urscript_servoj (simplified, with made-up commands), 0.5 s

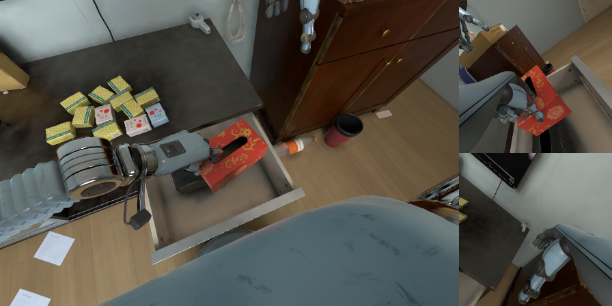R joints 9 90 31 136 68 -73 51, 522 -292 856, 0 0 -100, 100 0 0, 108, tips 16 23 126, 25 155 127, 7 155 127, -11 156 122, -28 156 103. L joints 54 58 -55 140 52 -54 12, 380 -28 649, -2 6 -100, -24 97 6, 3, tips 17 -69 126, 16 -109 128, 7 -69 78, -10 -65 58, -22 -62 51. Torso joints 160. Camera 200 -24 1088, 39 -16 -91, -39 -92 0
right: servoj([0.1506, 1.5765, 0.5405, 2.3728, 1.1804, -1.2656, 0.8973])
right: rq_move(0)
right: set_thumb([0.016, 0.023, 0.126])
right: set_index([0.025, 0.155, 0.127])
right: set_middle([0.007, 0.155, 0.127])
right: set_ring([-0.011, 0.156, 0.122])
right: set_little([-0.028, 0.156, 0.103])
left: servoj([0.9443, 1.0061, -0.9618, 2.4402, 0.9025, -0.9400, 0.2094])
left: rq_move(247)
left: set_thumb([0.017, -0.069, 0.126])
left: set_index([0.016, -0.109, 0.128])
left: set_middle([0.007, -0.069, 0.078])
left: set_ring([-0.010, -0.065, 0.058])
left: set_little([-0.022, -0.062, 0.051])
set_torso([0.160])

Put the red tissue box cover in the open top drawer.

right: servoj([0.1509, 1.5772, 0.5402, 2.3735, 1.1796, -1.2658, 0.8982])
left: servoj([0.8405, 0.9677, -1.1937, 2.2560, 0.9327, -0.6962, -0.2128])
left: rq_move(255)
left: set_thumb([0.016, -0.076, 0.125])
left: set_index([0.018, -0.100, 0.126])
left: set_middle([0.007, -0.068, 0.075])
left: set_ring([-0.010, -0.065, 0.057])
left: set_little([-0.021, -0.062, 0.051])
